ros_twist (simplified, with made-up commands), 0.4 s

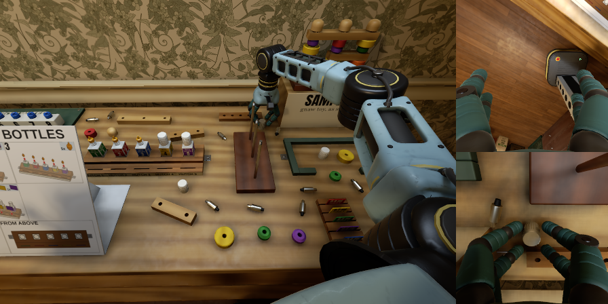R 572 -451 40, 0 -1 -100, 48 88 -1, 24, tips 19 -19 131, 19 20 131, -19 20 131, -19 -20 131. L 329 403 242, 0 0 -100, 0 -100 0, 112, tips 19 66 131, 19 -66 131, -19 -66 131, -19 66 131. Base. Head -30 48. Camera 121 -40 519, 58 -34 -74, -51 -86 0

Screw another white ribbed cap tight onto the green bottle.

right_twist: {linear: {x: 0.000, y: -0.001, z: -0.009}, angular: {x: 0.00, y: 0.00, z: 0.00}}
right_gripper: {position: 0.004}
right_thumb: {thumb_x: -0.001, thumb_y: 0.020, thumb_z: 0.000}
right_index: {index_x: 0.000, index_y: -0.018, index_z: 0.000}
right_middle: {middle_x: 0.000, middle_y: -0.015, middle_z: 0.000}
right_ring: {ring_x: 0.000, ring_y: 0.012, ring_z: 0.000}
left_twist: {linear: {x: 0.000, y: 0.000, z: 0.000}, angular: {x: 0.00, y: 0.00, z: 0.00}}
left_gripper: {position: 0.112}
left_thumb: {thumb_x: 0.000, thumb_y: 0.000, thumb_z: 0.000}
left_index: {index_x: 0.000, index_y: 0.000, index_z: 0.000}
left_middle: {middle_x: 0.000, middle_y: 0.000, middle_z: 0.000}
left_ring: {ring_x: 0.000, ring_y: 0.000, ring_z: 0.000}
cmd_vel: {linear: {x: 0.000, y: 0.000}, angular: {z: 0.000}}
head: {pan: 0.00, tilt: 0.00}
